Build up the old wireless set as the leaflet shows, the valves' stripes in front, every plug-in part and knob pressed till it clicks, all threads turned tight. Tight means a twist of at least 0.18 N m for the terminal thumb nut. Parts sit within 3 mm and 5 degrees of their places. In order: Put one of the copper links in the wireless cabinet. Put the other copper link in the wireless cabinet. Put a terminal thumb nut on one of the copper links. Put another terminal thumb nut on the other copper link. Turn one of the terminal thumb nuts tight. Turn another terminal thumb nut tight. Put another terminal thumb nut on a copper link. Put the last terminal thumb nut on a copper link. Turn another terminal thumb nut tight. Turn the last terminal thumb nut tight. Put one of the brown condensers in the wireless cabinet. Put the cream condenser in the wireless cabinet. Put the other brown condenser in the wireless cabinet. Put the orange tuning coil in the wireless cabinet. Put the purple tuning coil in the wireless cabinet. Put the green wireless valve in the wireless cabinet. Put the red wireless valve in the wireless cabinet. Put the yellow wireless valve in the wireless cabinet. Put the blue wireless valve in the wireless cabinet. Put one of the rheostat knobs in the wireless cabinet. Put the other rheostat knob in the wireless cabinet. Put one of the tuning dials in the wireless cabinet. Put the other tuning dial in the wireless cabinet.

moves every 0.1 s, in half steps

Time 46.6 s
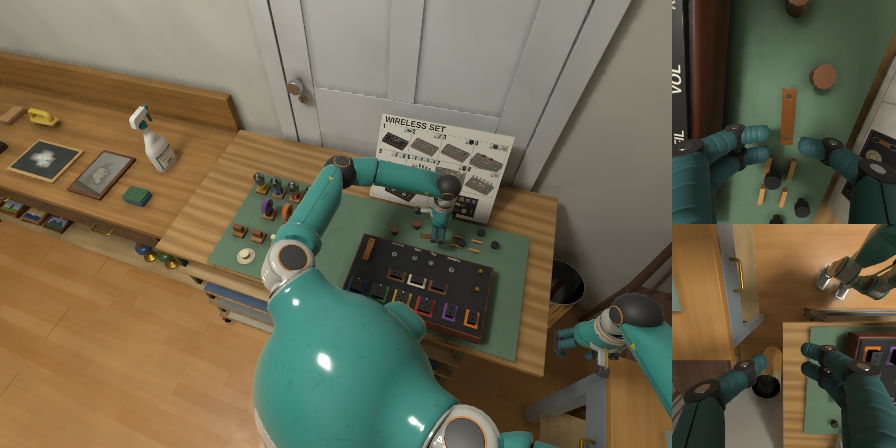C556 R615725306500600500404500530036t500473646i512526647m488526647e612656232 L560766414501600502520498598026t500522630i512479630m488479631e486692419

L500518500497500500500t500500499m500500499
L500516500497500500500
L499514501
L500510500
hold
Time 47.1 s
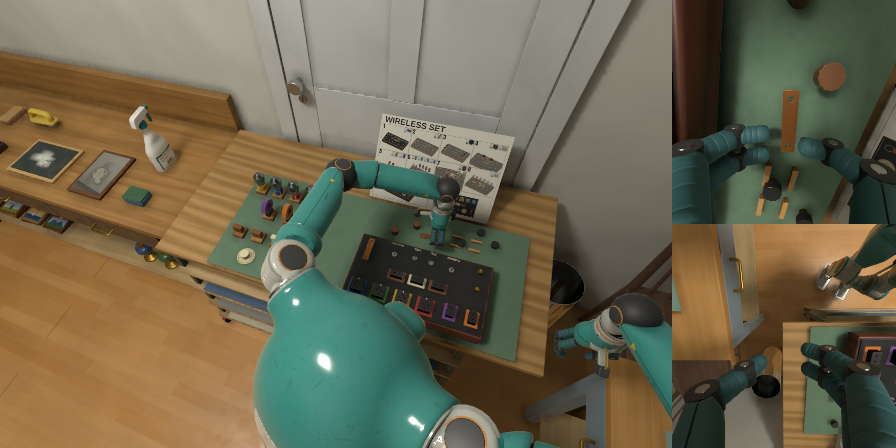C556 R615725306500600500404500530036t500473646i512526647m488526647e612656232 L560770414501600501520499598026t500522629i512479630m488479630e486694418

hold
L500500500
hold
L500506503
L500518508
L502528510
L500530506
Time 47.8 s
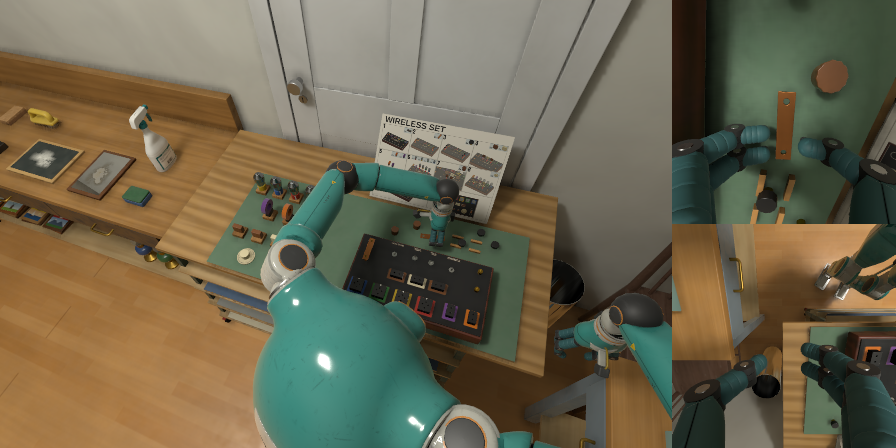C556 R615725306500600500404500530036t500473646i512526647m488526647e612656232 L560774415501600500520499598026t500522629i512479630m488479630e487696418

L499526501
L500520500500500500500
L501514501
Li500500501
L500508500t500500501m500500501
hold
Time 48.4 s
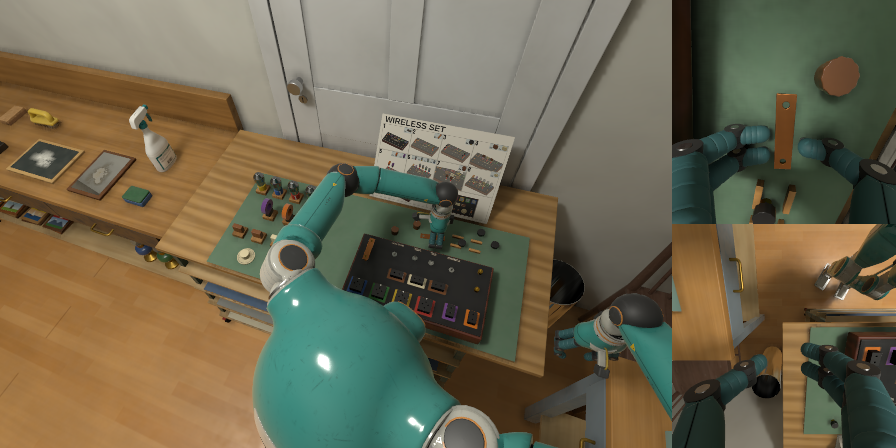C556 R615725306500600500404500530036t500473646i512526647m488526647e612656232 L560777415501600500520499598026t500522629i512479630m488479630e487698417

Li500500502m500499502
Lt500501502
hold
L500506500t500496501i500504501m500504501
L500504500
L500504500t500496500i500505500m500505500
L499502501t500497500i500505500m500505500
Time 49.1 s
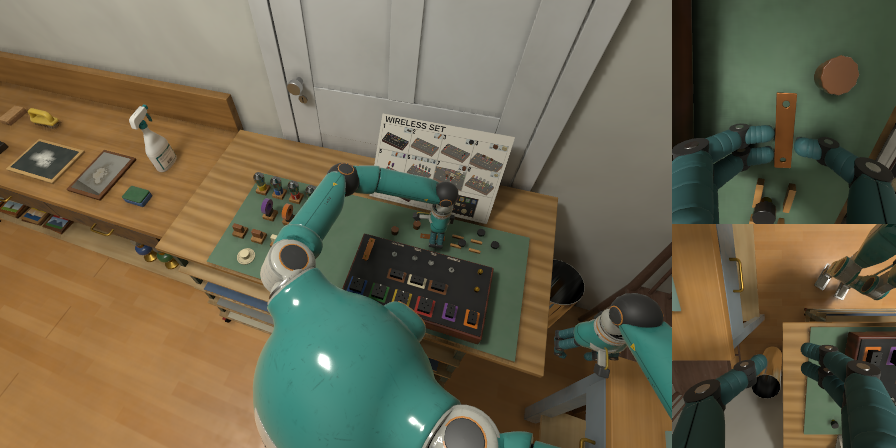C556 R615725306500600500404500530036t500473646i512526647m488526647e612656232 L560777415501600500520499598018t500518629i512483630m488484630e487698417

Lt500497500i500505500m500505500
Li500505500m500505500
Lt500497500i500505500m500505500
Lt500500499i500500499m500501499
L500502500t500498498i500502498m500502498
hold
Lt500497498m500503499
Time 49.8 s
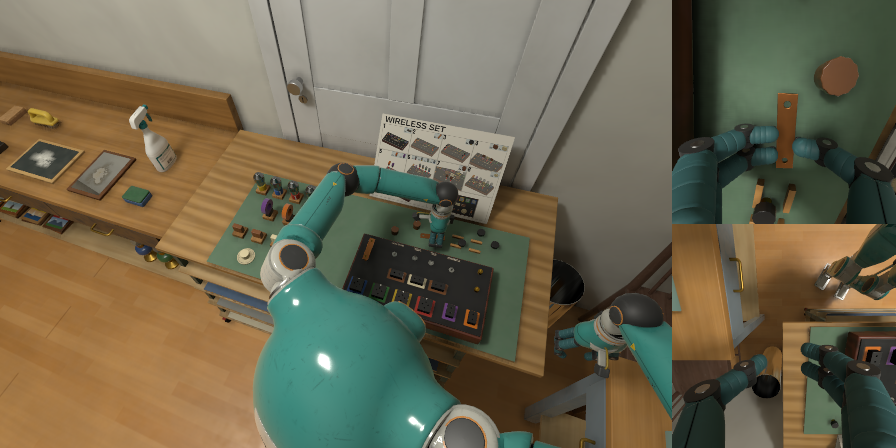C556 R615725306500600500404500530036t500473646i512526647m488526647e612656232 L560777415501600500520499598012t500517629i512487630m488487630e487698417

Lt500497499i500503500
L500502500
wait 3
L500492500
L500476500500504500500
L503454497500518500500
L504438490499538501500
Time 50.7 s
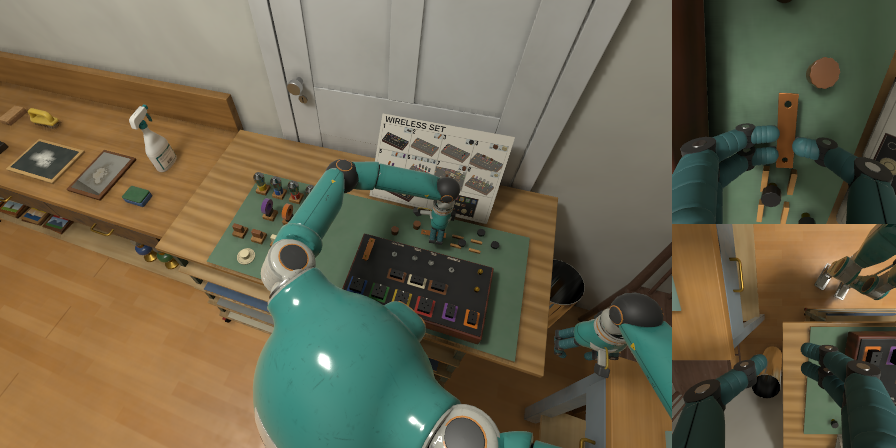C556 R615725307500600500404500530036t500473646i512526647m488526647e612656232 L560770415501600500529499596012t500517629i512488631m488488630e487695418

L511428472499556501500
L522422454500568500500
L531430430500578500500
L540444410499584501500
L546460397499586501500
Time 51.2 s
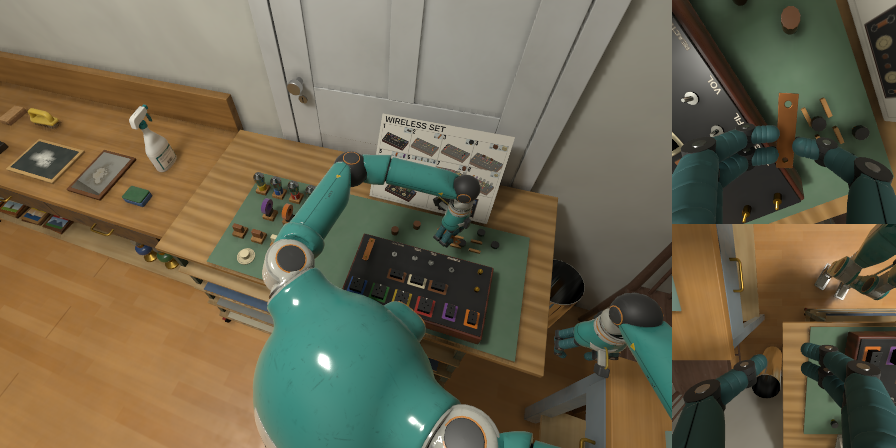C556 R615725307500600500404500530036t500473646i512526647m488526647e612656232 L567753400501600500579500561012t500517629i512488631m488488630e493686416

L549472395500586500500
L549484392500586500500
L548492396500584500500
L541504409500574500500
L535516423500564500500
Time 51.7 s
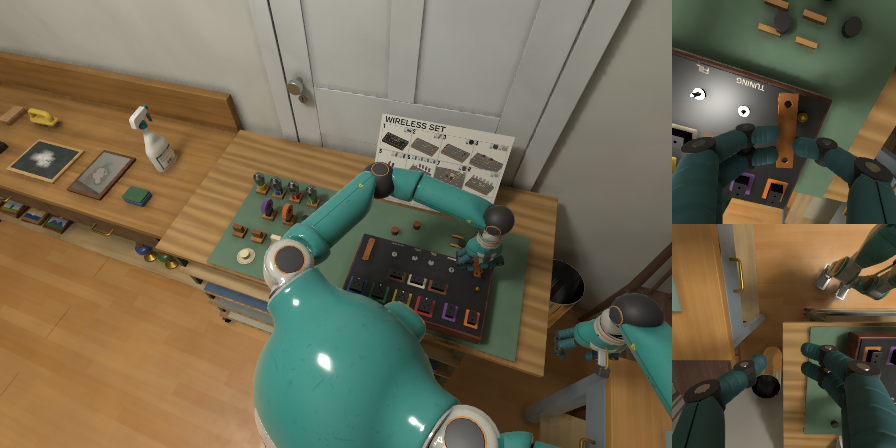C556 R615725306500600500404500530036t500473646i512526647m488526647e612656232 L580750370500600500599500483012t500517629i512488631m488488630e511685404

L522530452499546499500
L511538477499530499500
L503528494500514500500
hold
hold
hold
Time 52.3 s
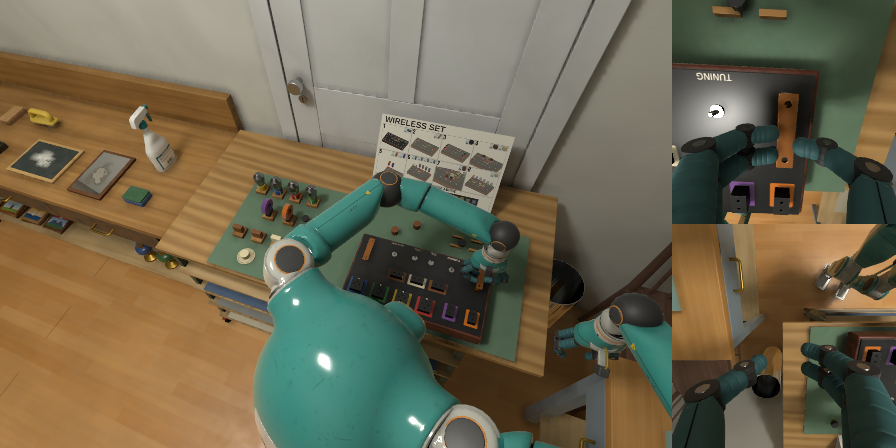C556 R615725307500600500404500530036t500473646i512526647m488526647e612656232 L582755366500600500593500464012t500517629i512488631m488488630e515689400

hold
L497504500499500499500
L496506499500500497500
L496508499
L499510501
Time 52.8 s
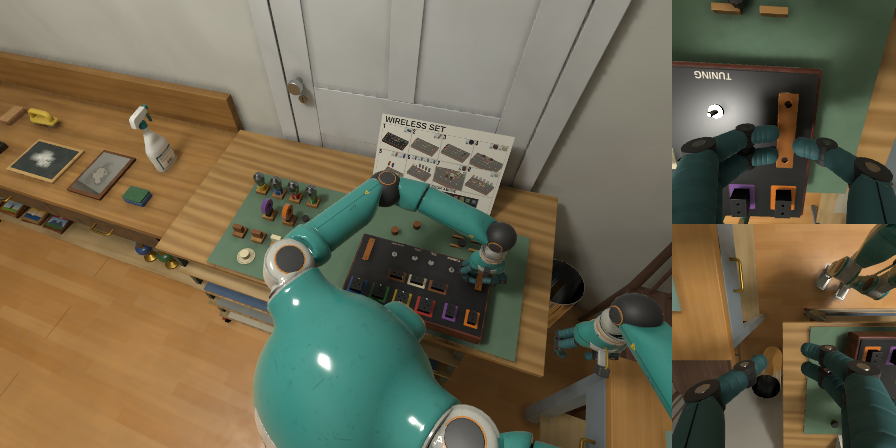C556 R615725306500600500404500530036t500473646i512526647m488526647e612656232 L581757365502600500593499464012t500517629i512488631m488488630e515689401

L500510500
L500510500
L500510500
L500510500
L500508500
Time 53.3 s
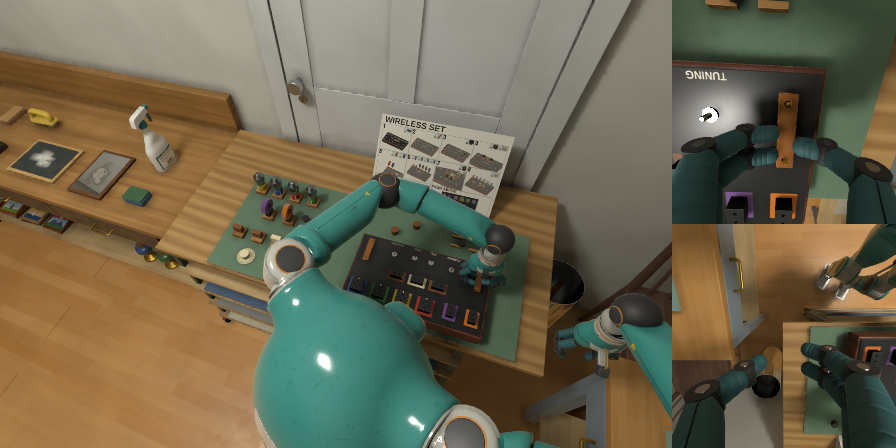C556 R615725306500600500404500530036t500473646i512526647m488526647e612656232 L581760366502600500593499464012t500517629i512488631m488488630e515691400

L500508500i500502498m500502500
L500506500
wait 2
L500504500t500498500i500501500m500501500
Lt500500501i500501500m500501500
L500502500t500502500i500498500m500499500
L500500500t500503500i500497500m500497500
L500488500t500505500i500495500m500495500
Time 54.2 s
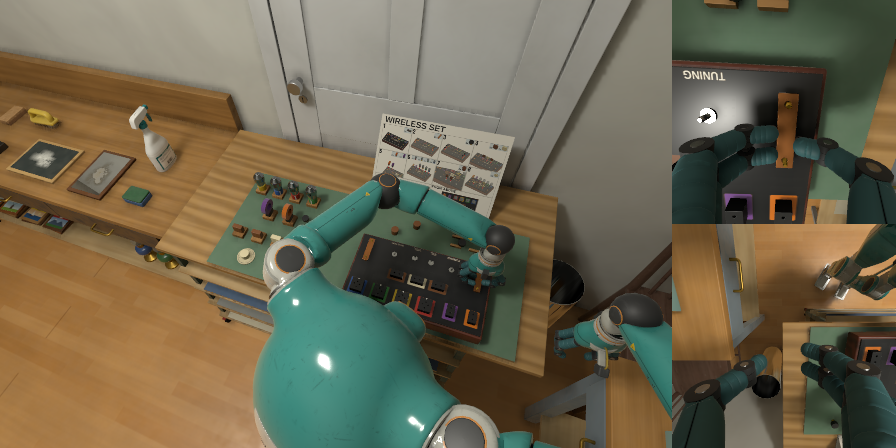C556 R615725306500600500404500530036t500473646i512526647m488526647e612656232 L581760366502600500593499464015t500518630i512486630m488487630e515691400

L500472500t500504500i500494500m500493500
L500458500i500495500
L500452500499500501500
L500456500
L500464500
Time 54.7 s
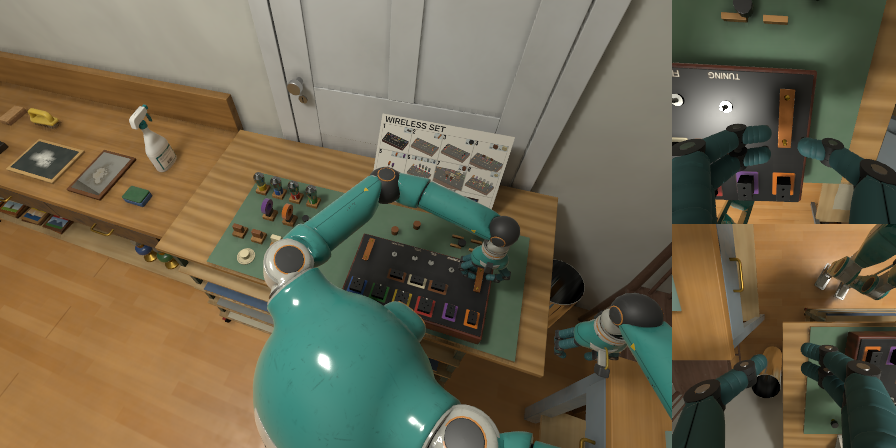C556 R615725306500600500404500530036t500473646i512526647m488526647e612656232 L581750366501600500593499464025t500522629i512480630m488480630e515686401

L500480500
L500494500
hold
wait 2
Lt500505506i500493506m500494506
Lt500522515i500477515m500477515
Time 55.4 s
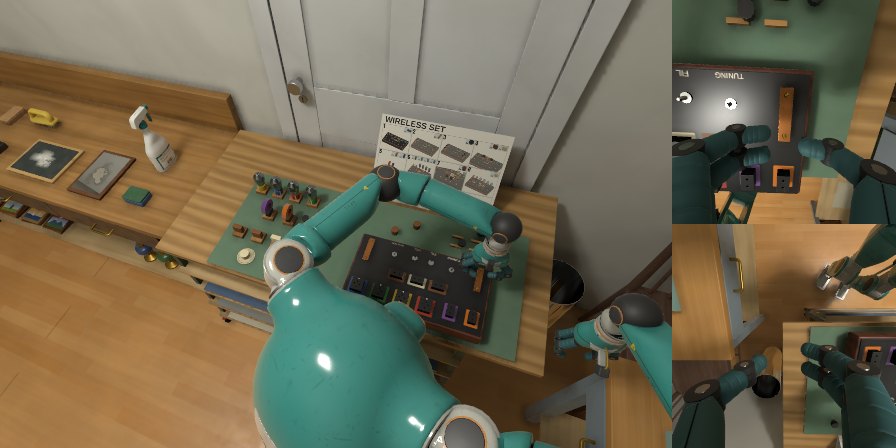C556 R615725306500600500404500530036t500473646i512526647m488526647e612656232 L581747366501600500593499464027t500523631i512479632m488479632e515684401

Lt500537517i500458517m500458517
Lt500542511i500455510m500454510
Lt500530503
Lt500519498i500484498m500485498
hold
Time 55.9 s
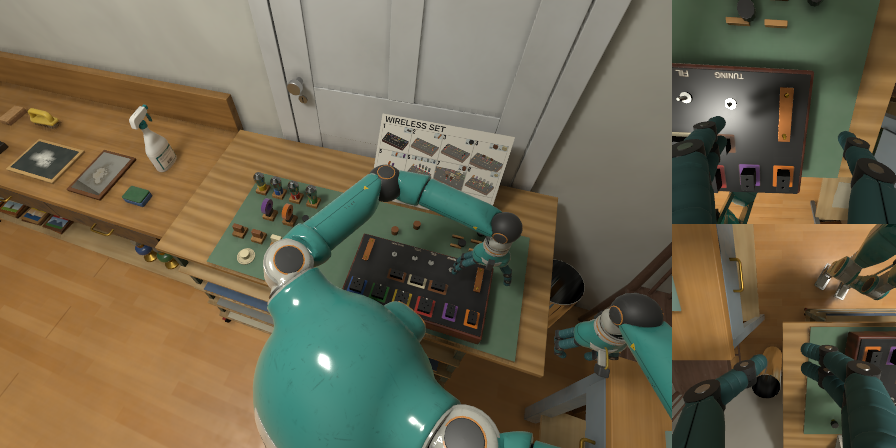C556 R615725306500600500404500530036t500473646i512526647m488526647e612656232 L581747366501600500593499464126t500571647i512428647m488428647e515684401

hold
L500500514500488500500t500497499i500504499m500503499
L499500527500478500500t500488500i500512500m500511500
L498502534499472501500m500511500
L498502534499472501500t500490500i500511500m500511500
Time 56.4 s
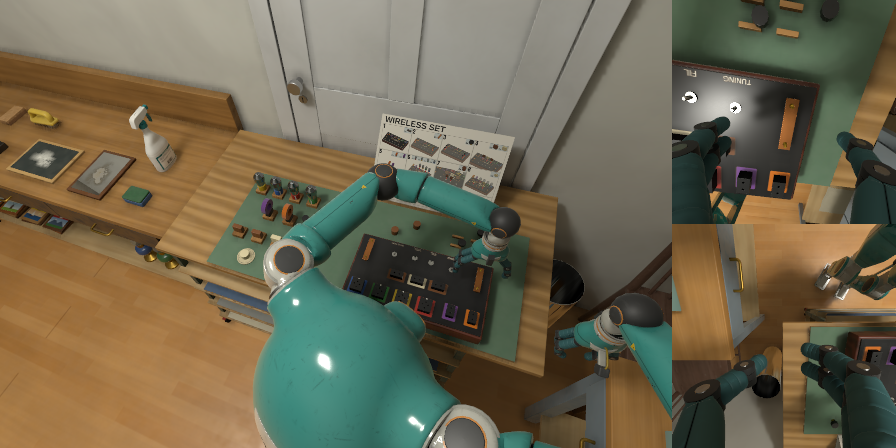C556 R615725306500600500404500530036t500473646i512526647m488526647e612656232 L581747369501600500597499474116t500567646i512434647m488434647e513684402

L499502535500472500500t500493499i500511499m500511499
L499502533500474500500t500494500i500511500m500511500
L499502533500474500500t500495500i500511500m500511500
L499502533500472500500t500494500i500512500m500512500
L499502533500472500500t500493500i500512500m500512500
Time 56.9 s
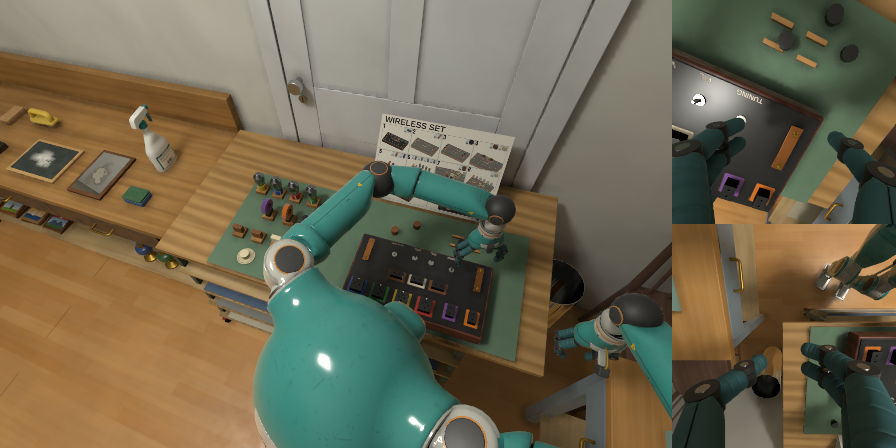C556 R615725306500600500404500530036t500473646i512526647m488526647e612656232 L581748379501600499600499503087t500556646i512452647m488452647e510685405

L499502533501472501500t500492500i500512500m500512500
L498504534501472501500t500491500i500512500m500512500
L498506534500472500500t500491500i500512500m500512500
L499506533500472500500t500491500i500511500m500511500
L499506533500474500500t500491500i500505500m500505500
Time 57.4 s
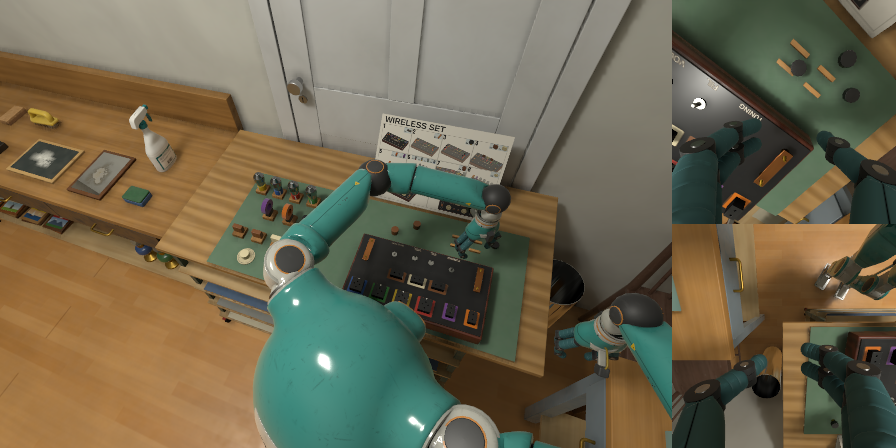C556 R615725306500600500404500530036t500473646i512526647m488526647e612656232 L581749387500600499596500527060t500544646i512468647m488468647e508685407

L498508531500474500500t500489500i500504500m500505500
L499510533500472500500t500488500
L499510533500472500500t500499500
L501512531501472499500t500496499i500505499m500504499
L499514530501472499500i500501500m500501500
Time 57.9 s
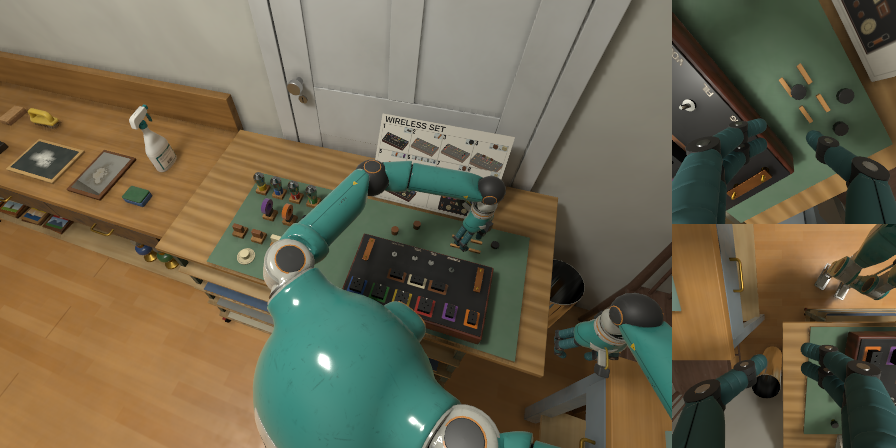C556 R615725306500600500404500530036t500473646i512526647m488526647e612656232 L581752397501600499585500552042t500533646i512474647m488475647e506687408

L499516530500474500500t500493498i500502499m500503499
L498518528500474500500t500497500i500499500m500498500
L499520524500472500500t500499500i500501500m500501500
L500522523500472500500t500497500i500503500m500502500
L500526520500472500500t500499500i500499500m500499500
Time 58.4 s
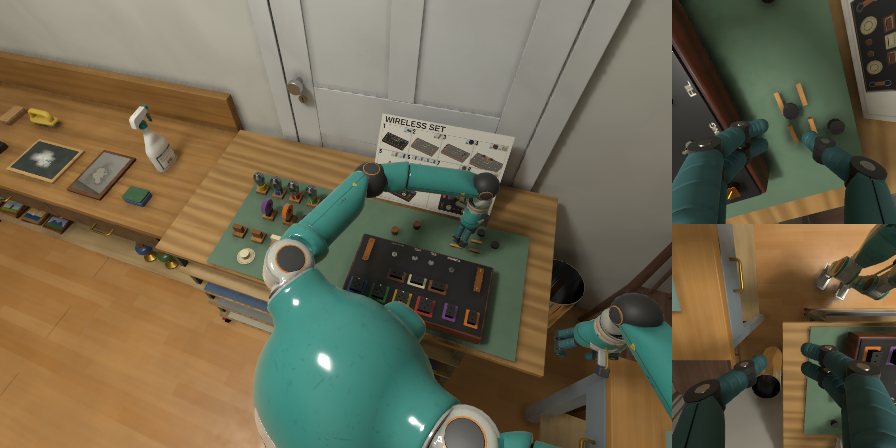C556 R615725306500600500404500530036t500473646i512526647m488526647e612656232 L580757404501600499569500572035t500528645i512476646m488476646e505689408

L499530516500472500500
L499530513500474500500
L500530506500480500500
L500528503500484500500
L500518500
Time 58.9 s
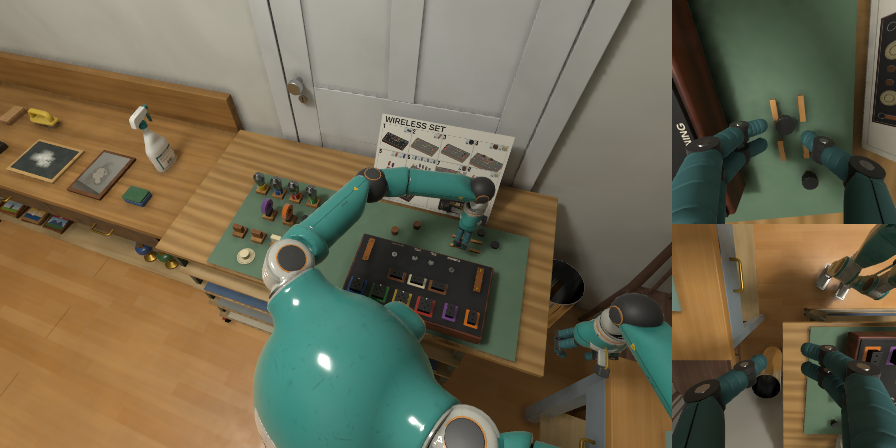C556 R615725306500600500404500530036t500473646i512526647m488526647e612656232 L580765407501600499552500585035t500527645i512474646m488475646e506694408

hold
hold
L499512501503500500500
L497524503
L499526501
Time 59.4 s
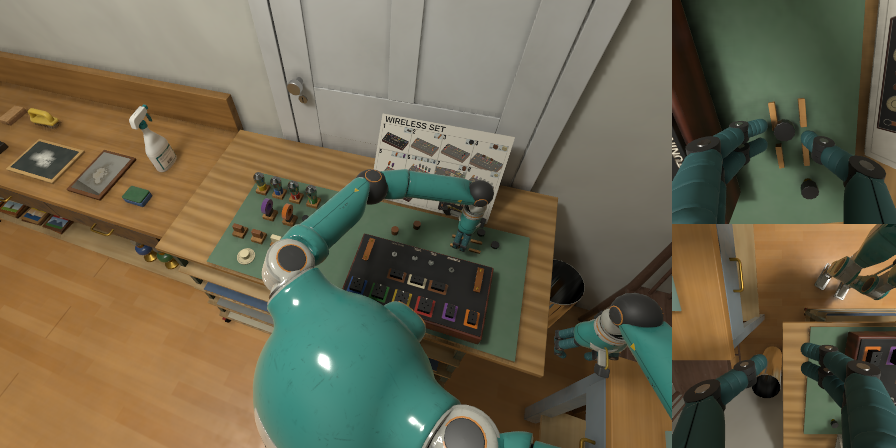C556 R615725306500600500404500530036t500473646i512526647m488526647e612656232 L580767407501600500551499586036t500527645i512474646m488474646e506695407

L501518501
L500510500
hold
hold
hold
Lt500496500i500504500m500504500
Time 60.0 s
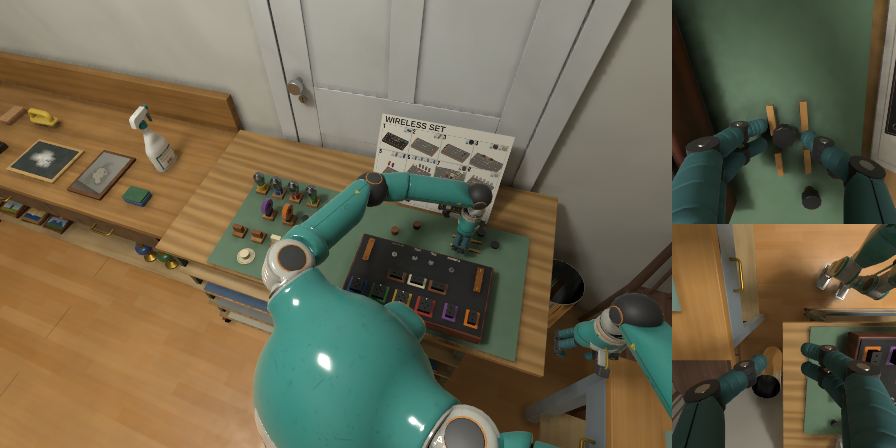C556 R615725306500600500404500530036t500473646i512526647m488526647e612656232 L580770407501600500551499586035t500527645i512474646m488475646e506697407

hold
Li500504500m500504500
L500500500t500501500i500504500m500504500
Li500504500m500504500
Li500504500m500504500
Li500501500m500504500
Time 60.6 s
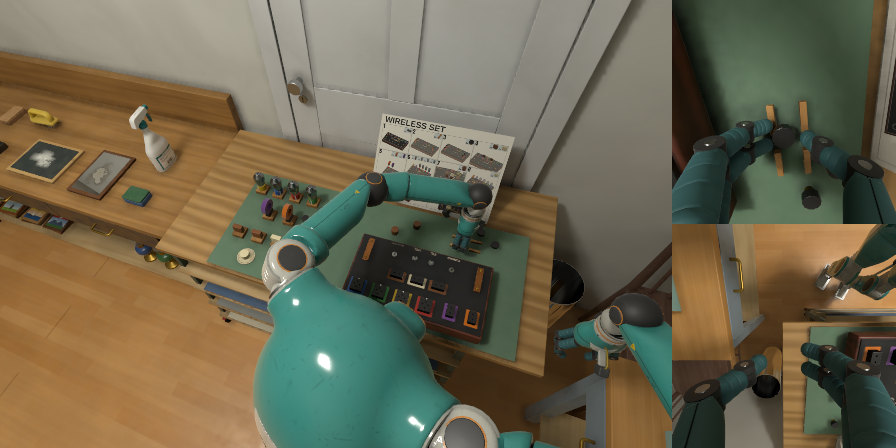C556 R615725306500600500404500530036t500473646i512526647m488526647e612656232 L580770407501600500551499586029t500526645i512480646m488481646e506697407

Li500499500m500504500
Lm500504500
Lm500504500
Lm500504500
Lm500504500
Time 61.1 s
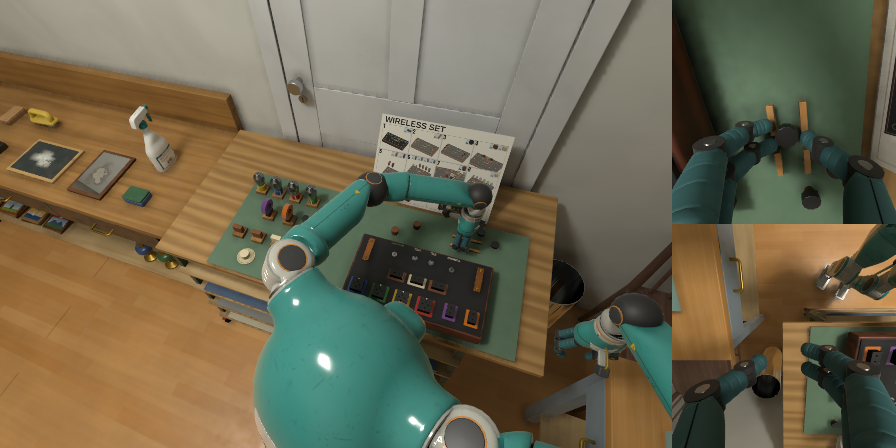C556 R615725306500600500404500530036t500473646i512526647m488526647e612656232 L580770407501600500551499586027t500526645i512479646m488486646e506697407

Lm500504500
Lm500504500
Lm500505500
Lm500505500
Lt500497499i500502499m500502499
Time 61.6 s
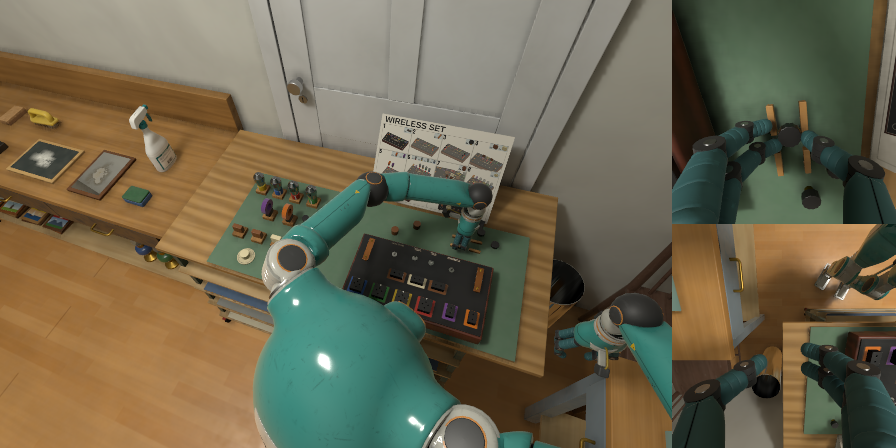C556 R615725306500600500404500530036t500473646i512526647m488526647e612656232 L580770407501600500551499586025t500527645i512479646m488491647e506697407

Lt500493498i500504499m500502498
L500490500i500504499
L500470500t500494499i500505499m500504498
L497448500t500494499m500506498
L494432500i500503499m500508497
